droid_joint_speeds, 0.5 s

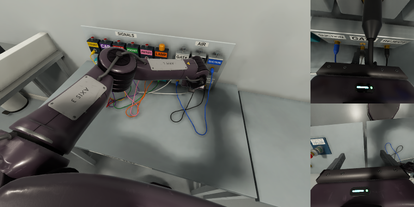R joints 12 146 5 110 -85 58 110, 343 -385 381, 0 0 -100, 0 100 0, 110. L joints 90 -4 -112 54 -51 -22 -32, 698 -52 58, 64 -1 -77, -1 -100 0, 12. Torso joints 737. Base. Head 14 52. Camera 127 16 581, 60 15 -79, 24 -97 0

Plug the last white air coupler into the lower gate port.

[-0.04, 0.00, 0.01, -0.03, 0.01, 0.00, 0.00, 0.00, -0.06, -0.14, -0.03, -0.37, 0.07, 0.15, -0.17, 1.00, 0.000, -0.001, 0.000, 0.002, 0.00, 0.00]
